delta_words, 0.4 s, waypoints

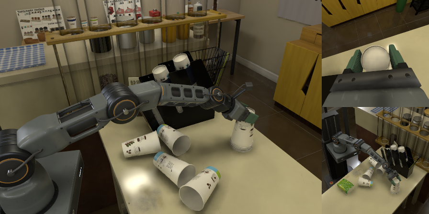R 316 561 813, 83 52 20, 24 -1 -97, 65. Base. Camera 1567, -2 54 84, 100 3 0

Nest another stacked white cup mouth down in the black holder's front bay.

R up 16 tipaway 0 close 2 B500500500
